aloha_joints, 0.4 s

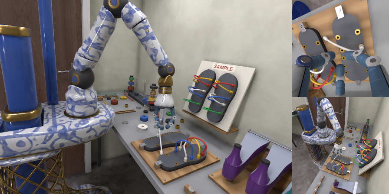R joints 42 20 12 123 -25 37 -53, 365 -244 117, -6 -19 -98, 74 65 -17, 24, tips 0 -20 146, 17 10 147, -17 10 146. Torso joints 534. Base. Camera -59 -765 451, 50 82 -29, 86 -49 9
[0.734, 0.356, 0.206, 2.139, -0.438, 0.652, -0.920, 0.17, 0.000, -0.020, 0.146, 0.017, 0.010, 0.147, -0.017, 0.010, 0.146, 0.534, 0.000, 0.000, 0.000]

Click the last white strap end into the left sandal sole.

[0.699, 0.383, 0.166, 2.144, -0.702, 0.656, -1.102, 0.17, 0.000, -0.020, 0.146, 0.018, 0.010, 0.146, -0.017, 0.010, 0.146, 0.534, 0.000, 0.000, 0.000]
